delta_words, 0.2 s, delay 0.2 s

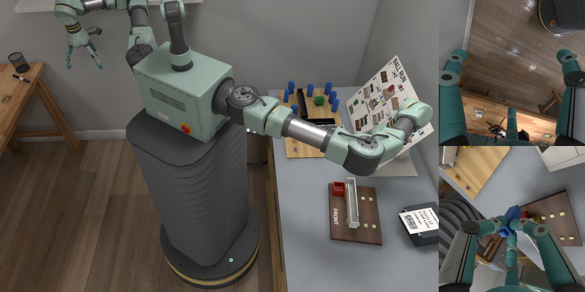R 443 1006 778, -41 91 10, 25 21 -94, 12, tips 0 -18 146, 4 3 145, -17 10 146. L -641 890 1268, 0 100 0, 81 0 -58, 142, tips 0 82 147, 71 -41 147, -71 -41 147. Base. Camera 1170, -5 77 64, 100 7 0

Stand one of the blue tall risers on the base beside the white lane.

R right 15 down 21 near 98 tipnear 1 ccw 2 tipright 1 close 12t500511495i492495495m514488492
